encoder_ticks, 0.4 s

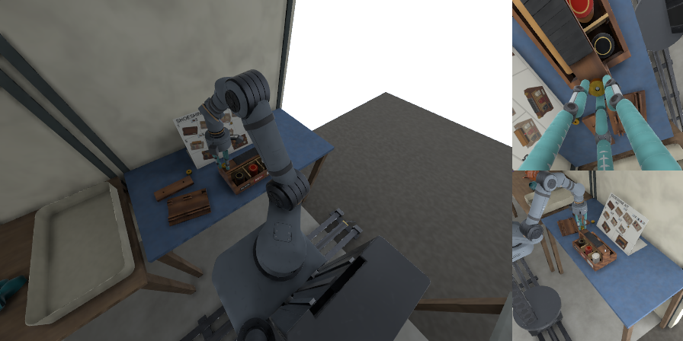R joints 46 -55 29 105 -14 54 -108, 525 -60 161, 0 0 -100, -98 -22 0, 29. Torso joints 781. Base. Camera 1 126 807, 50 -36 -79, -58 -81 0
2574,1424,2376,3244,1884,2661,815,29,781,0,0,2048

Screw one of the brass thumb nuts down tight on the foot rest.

2554,1450,2370,3256,1889,2655,1353,22,781,0,0,2048
